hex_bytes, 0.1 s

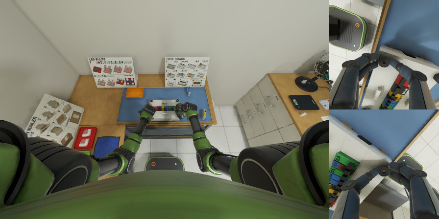R 123 934 419, 0 100 -2, 68 -1 -74, 23, tips 0 -21 146, 12 19 146, -12 20 146. L -122 934 416, -1 100 -3, -25 2 97, 23, tips 0 21 145, 12 -19 147, -12 -20 146. Base. Head 0 63. Camera 1027, 0 89 45, 100 0 0

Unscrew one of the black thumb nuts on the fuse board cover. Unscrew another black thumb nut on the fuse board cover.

8008008007F580680AD5C8007E68018008008008007F380680080080080A7FE80CDEA8007E27F48008187F38008197F3800800800800800
